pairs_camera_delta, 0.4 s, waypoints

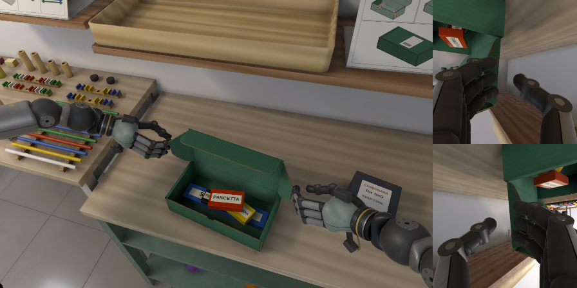R 215 121 686, -45 -19 87, -83 45 -33, 22, tips 0 -21 145, 23 19 147, 0 19 146, -23 15 145. L -148 -8 828, 90 27 35, -3 -75 66, 22, tips 0 21 145, 23 -19 147, 0 -19 147, -23 -15 146. Base. Camera 763, -6 -66 -75

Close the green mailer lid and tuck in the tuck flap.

R: position x=-34 y=-5 z=+11 rotation rx=-0.7 ry=-7.6 rz=-8.3 grip=-1 thumb thumb_x=+0 thumb_y=+0 thumb_z=+0 index index_x=+0 index_y=+0 index_z=-1 middle middle_x=+0 middle_y=+0 middle_z=+0 ring ring_x=+0 ring_y=+9 ring_z=+3 | L: position x=+29 y=+16 z=-13 rotation rx=+0.5 ry=+7.9 rz=+8.7 grip=+1 thumb thumb_x=+0 thumb_y=+0 thumb_z=+0 index index_x=+0 index_y=+0 index_z=+0 middle middle_x=+0 middle_y=+0 middle_z=+0 ring ring_x=+0 ring_y=-9 ring_z=+2 | base forward=+0 left=+0 turn_left=+0.0
